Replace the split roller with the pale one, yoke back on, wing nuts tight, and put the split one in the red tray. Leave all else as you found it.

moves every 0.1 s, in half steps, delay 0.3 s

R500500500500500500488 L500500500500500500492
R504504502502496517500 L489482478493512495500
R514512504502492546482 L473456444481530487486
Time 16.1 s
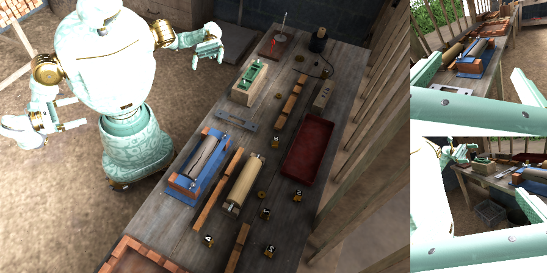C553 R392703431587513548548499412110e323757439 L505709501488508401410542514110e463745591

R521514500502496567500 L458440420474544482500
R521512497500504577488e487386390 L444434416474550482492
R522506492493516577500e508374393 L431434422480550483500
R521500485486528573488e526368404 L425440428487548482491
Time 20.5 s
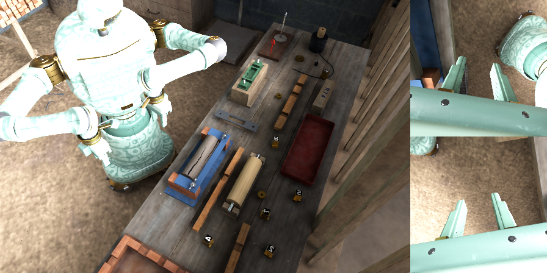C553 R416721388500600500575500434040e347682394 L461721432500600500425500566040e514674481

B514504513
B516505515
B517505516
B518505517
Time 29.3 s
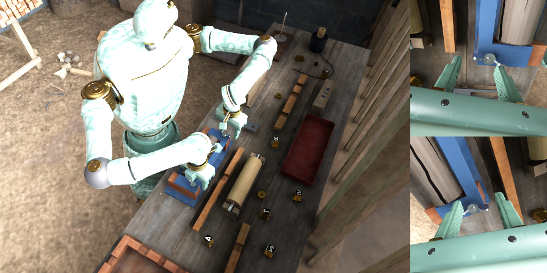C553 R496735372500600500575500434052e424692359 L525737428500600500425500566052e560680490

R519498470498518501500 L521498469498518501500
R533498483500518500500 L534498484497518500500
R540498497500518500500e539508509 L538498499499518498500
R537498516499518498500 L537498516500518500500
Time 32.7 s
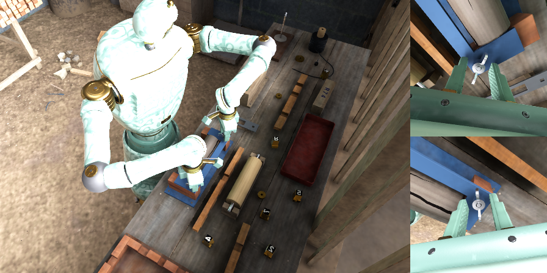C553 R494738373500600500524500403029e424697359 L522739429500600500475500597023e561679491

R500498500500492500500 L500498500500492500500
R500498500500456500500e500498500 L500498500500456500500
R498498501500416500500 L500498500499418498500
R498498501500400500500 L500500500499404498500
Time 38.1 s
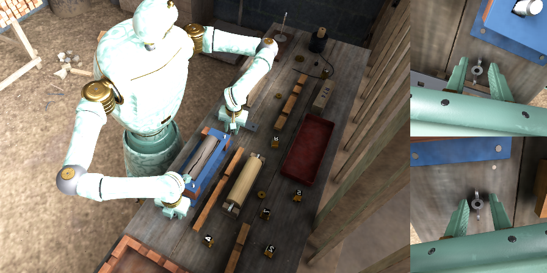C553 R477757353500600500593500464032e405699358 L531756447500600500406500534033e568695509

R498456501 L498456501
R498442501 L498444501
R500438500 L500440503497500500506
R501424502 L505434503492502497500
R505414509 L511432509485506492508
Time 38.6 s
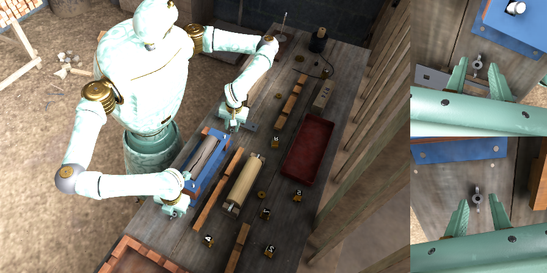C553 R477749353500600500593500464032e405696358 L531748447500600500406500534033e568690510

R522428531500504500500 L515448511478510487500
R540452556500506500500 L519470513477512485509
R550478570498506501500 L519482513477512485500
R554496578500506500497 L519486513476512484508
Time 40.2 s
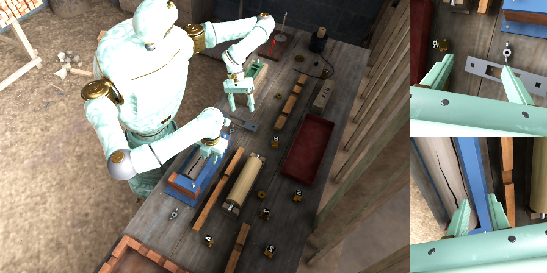C553 R508732395500600500588500452029e444690365 L541729453520586453421543544076e568687541

R514530525
R505528509
R498522501
R497516500
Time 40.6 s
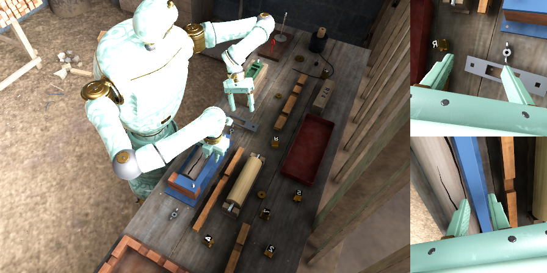C553 R511736400500600500587500450029e448693367 L542729453520586453421543544076e568687541

R500512500
R500510500
hold
R494502502
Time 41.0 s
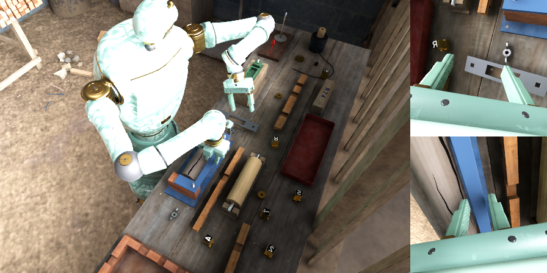C553 R511740400500600500587500450029e447695367 L541729453520586453421543544076e568687541

R494500502500500500471
hold
hold
hold
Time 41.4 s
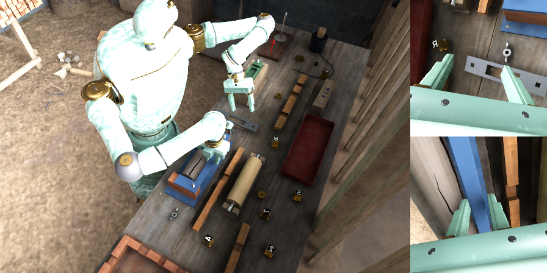C553 R511741400500600500587500450021e447696367 L541729453520586453421543544076e568687541

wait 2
R500494500
R500488500
R500476500
R500466500e501486502
R500460500
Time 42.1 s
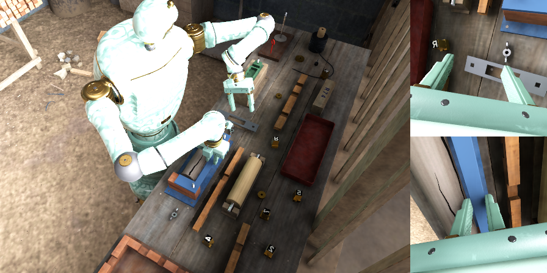C553 R511741400500600500587500450021e447695367 L541729453520586453421543544076e568687541

R500456500
R500448500
R495442494
R478446469
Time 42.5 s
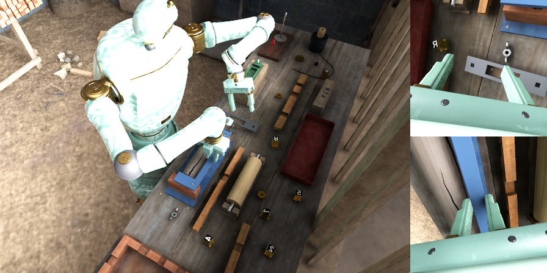C553 R511733400500600500587500450022e447691367 L541729453520586453421543544076e568687541

R462458440 L496498498
R452476423 L479496479
R449488420498502501500 L458496457499500498500
R450492417e435498479 L442494439
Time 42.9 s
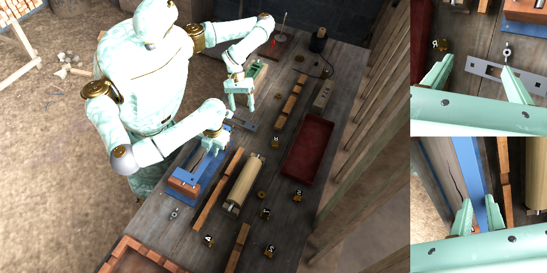C553 R508722395501600500587500450021e441683365 L541729453520586453421543544076e568687541

R450492417 L432492430499500498500
R450494417 L426492423497500497500
R450494417 L425494425
R450492417 L426494426497502500500
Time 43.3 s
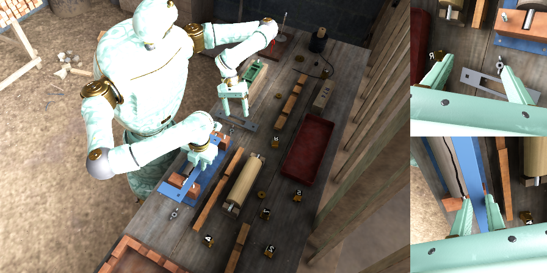C553 R497720377500600500586500450021e426682360 L532728443521585452421543543076e569683519

R449492420 L428492425
R451492418 L428492425496502498500
R450494417 L426492426
R451494418 L426492426
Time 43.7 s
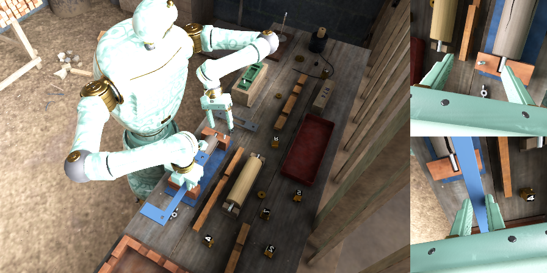C553 R485719358501600500587500450021e413680359 L515727426521585451422545543076e561680492

R452492423498500501500 L429492427497502500500e438502422
R462492438 L444494440e448502442
R472494455 L459496459497502500500e459492461
R486494478 L479496479
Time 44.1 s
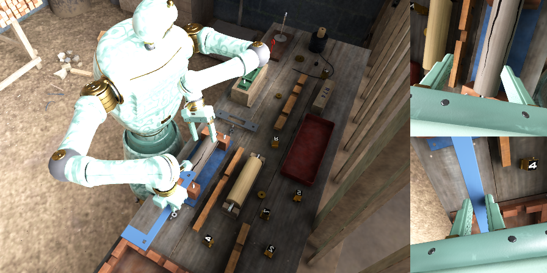C553 R474718340501600500587500450021e405679359 L499726409522584450422546543076e547678472

R496496495
hold
hold
hold
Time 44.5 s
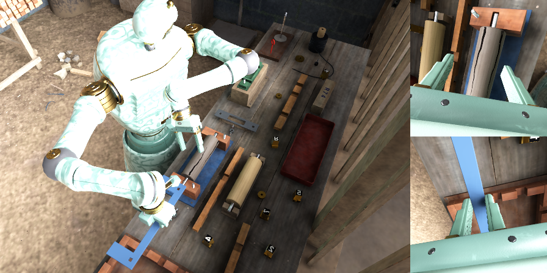C553 R469717331500600500587499450021e404679359 L491725401522583449423547543076e542677467

hold
L508516512
L515538521e516512513
L523554530499500498500e524516519
L526564533499500498495e524512522
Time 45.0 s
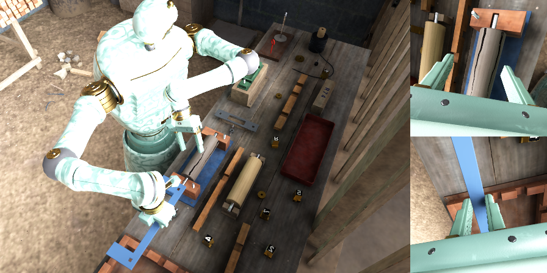C553 R469717332500600500587500450021e404679359 L491725402522583449423547543076e543678467

L523564517e517518514
L519556497e508528503
L514542488
L506526489
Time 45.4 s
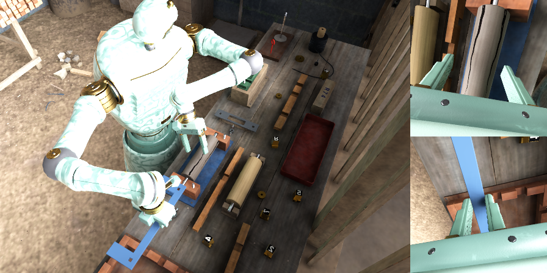C553 R469717332500600500586500450021e404678359 L497738407522583448423547543071e547681471

L502510496
hold
hold
L500498500500500500460
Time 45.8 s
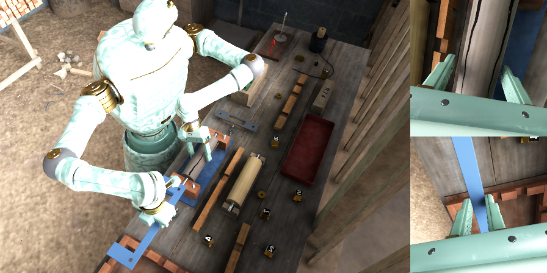C553 R469717332500600500586500450021e404678359 L499747405522583448423547543071e548685471

L500498500500500500460
L498498501500500500460
L500496500500500500490
L500496500500500500490
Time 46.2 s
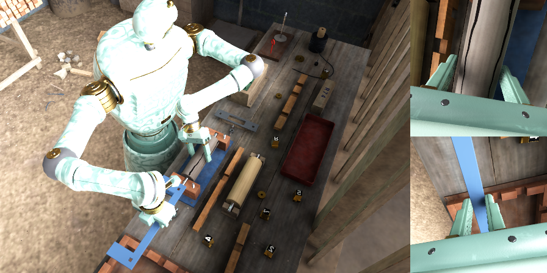C553 R469717332500600500586500450021e404679359 L499747405522583449423547543058e548686471

L500496500499500498490
hold
hold
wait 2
L500490500
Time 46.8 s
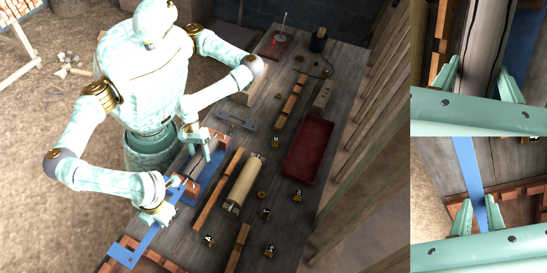C553 R469717332500600500587500450021e404678359 L499747405522583448423547543057e548686471

L500482500
L500468500
L500456500
L498442501
L501426504
L515414503498500501500
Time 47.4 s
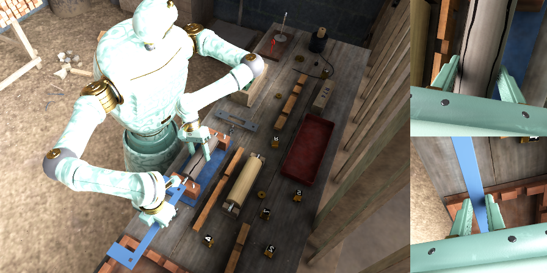C553 R469717332500600500587500450021e404678359 L499743405522583449423547543058e548682471

L535416501500500503500
L567444501
L592474500500500503500
L602492499501500504500
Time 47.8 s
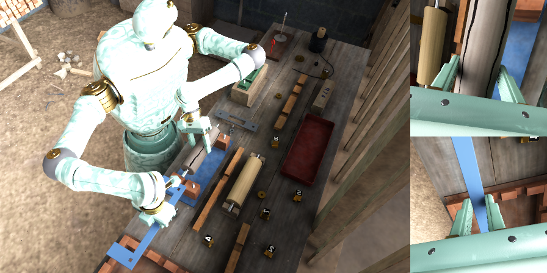C553 R469717332500600500586500450021e404678359 L502727405521583449423547543057e550673476

L603496501
L602498502501498502500
L601498501501498502500
L603498501500500503500
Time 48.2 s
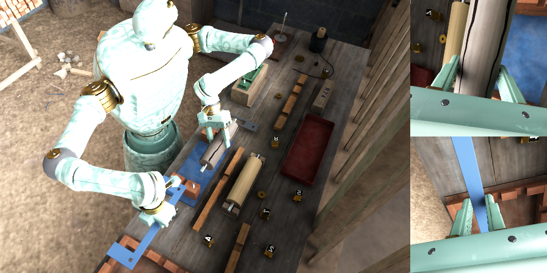C553 R469717332500600500587500450021e404679359 L522723404519584450422544544057e559676489

L602498502500500503500
L601496501500498503500
L601496501501498502500
L602498499501500502500
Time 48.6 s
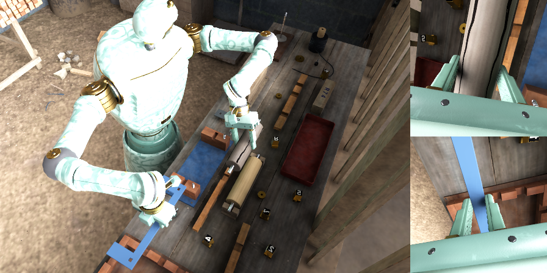C553 R469717331500600500587500450021e404679359 L545723404517585451421542545057e564680499

L602498499500500503500
L602500502
L599504502500498500500
L598512500
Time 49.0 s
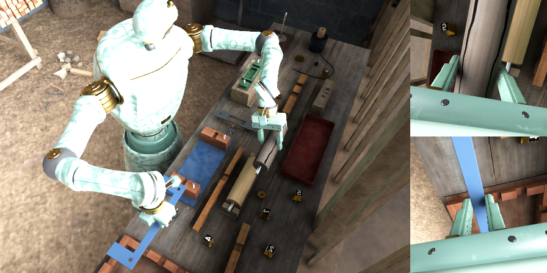C553 R469717332500600500586500450021e404678359 L568724403515587452420539546057e566682502

L594520499500500500500
L575522499
L552514500
L524504500
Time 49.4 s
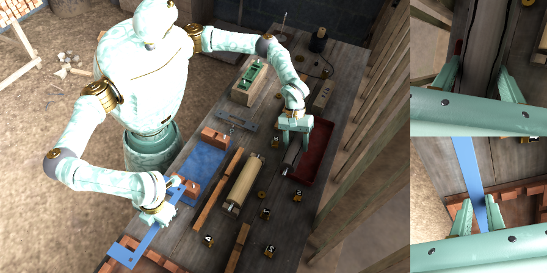C553 R469717332500600500586500450021e404678359 L591727402514587453419538545057e564686497

hold
L496494501
hold
hold
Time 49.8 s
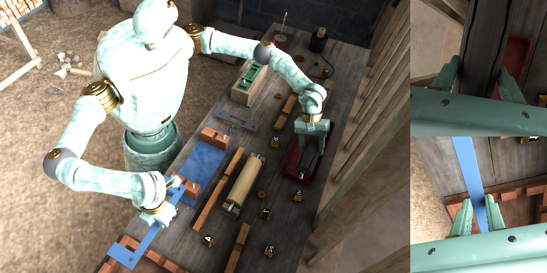C553 R469717332500600500587500450021e404678359 L601731402514587453419537546057e563688494

hold
hold
L497492503
hold
L497494503
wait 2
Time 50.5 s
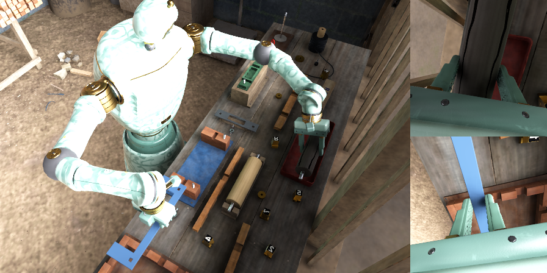C553 R469717332500600500587500450021e404678359 L601731402514587453419537545057e563688494

L510500523
L522506544
L533512564
L540518574500502500500
L541524575
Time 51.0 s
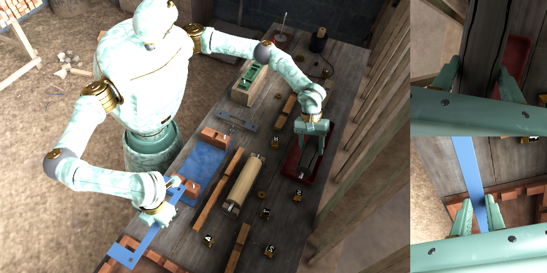C553 R469718331500600500586500450021e404679359 L603732405514587453419538546057e565688498

L535528568500502500500
L523542549
L514552525
L503552510
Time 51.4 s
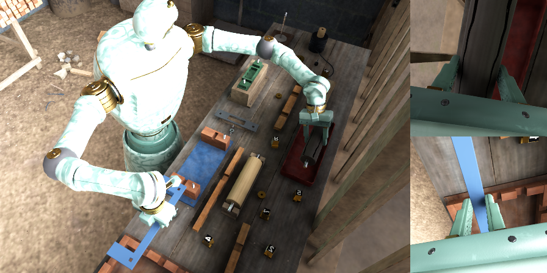C553 R469717332500600500587500450021e404679359 L612738420513587453420538547057e568692511

L500544506
L498528504
L498512501
L498502501
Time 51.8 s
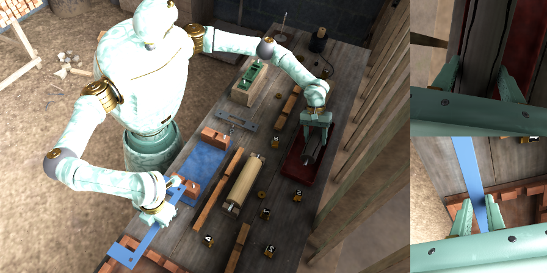C553 R469718331500600500586500450021e404679359 L614750425513587453420537547057e569698513

hold
hold
L498498501
L498500501
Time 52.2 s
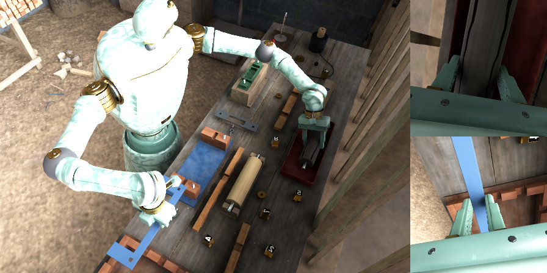C553 R469717332500600500586500450021e404678359 L615753425513587453420537547057e568700512

hold
hold
L498496501498500501506
L497498500498500501510
L497496500498500501508
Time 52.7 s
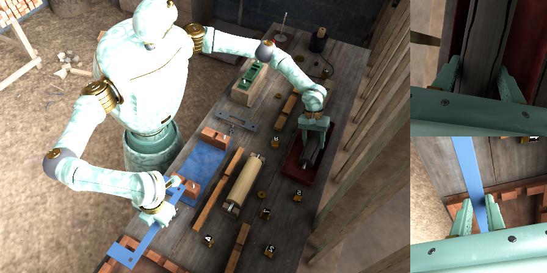C553 R469717332500600500586500450021e404678359 L615754425514587453420538547057e568700512

L498496501
L498488507
L496476511
L496460517
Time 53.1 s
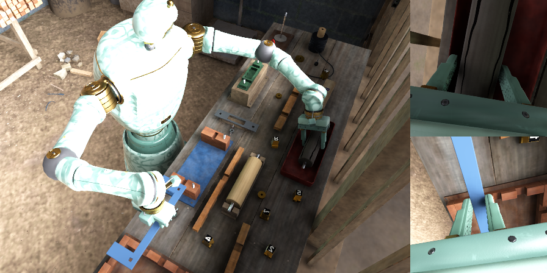C553 R469717332500600500587500450021e404679359 L614753425513587453420537547066e568700512

L493448519500500500503
L495440515
L494434511500500500506
L489420509
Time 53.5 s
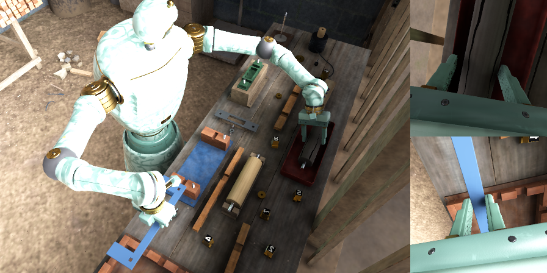C553 R469717332500600500587500450021e404678359 L614745428513587453420538547068e569696517

L479410503499502498500
L454428484497500497500
L433456462497500497500
L422482449499500496500
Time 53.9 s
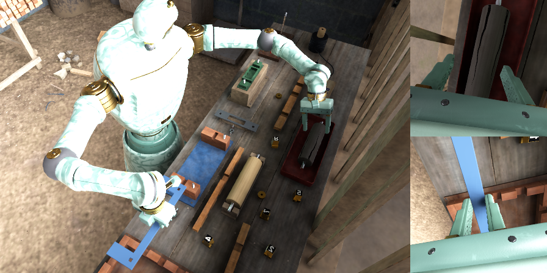C553 R469717332500600500586500450021e404679359 L611729429514587452420538547074e569688520

L418496444498500494503
L415502444496500495500
L415502444496498495500
L416502443498498494500
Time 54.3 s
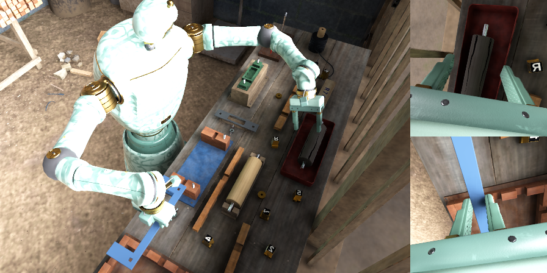C553 R469717332500600500586500450021e404679359 L595723419517585451422542546077e569685517

L416502443498500494500
L416500443496500495500
L416500445496500495500
L416502445498500494500
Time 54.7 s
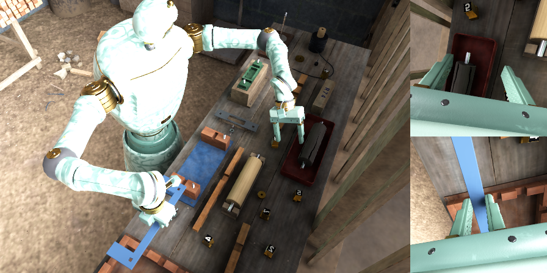C553 R469717332500600500586500450021e404678359 L576724406521583449423546544077e567684507

L416504445498500494500
L415506447
L414508450497500497500
L414514450
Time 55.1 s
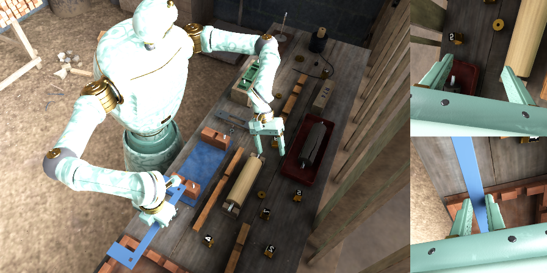C553 R469717332500600500586500450021e404678359 L557725394525581447425550543077e563683494

L416516454
L432514464
L449510475
L474504488
